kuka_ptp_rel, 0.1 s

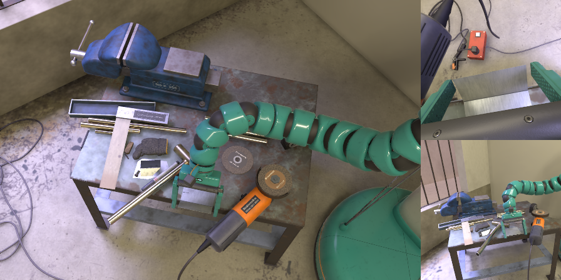R joints 23 10 25 18 78 -33 107, 570 -462 20, 42 39 -82, 68 -73 0, 110. Torso joints 376. Camera 852 -100 1204, -33 -38 -87, -81 58 5

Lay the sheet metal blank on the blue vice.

PTP_REL {A1 -0.15, A2 -0.05, A3 0.10, A4 0.09, A5 -0.16, A6 0.00, A7 0.22}
GRIP(70.0)
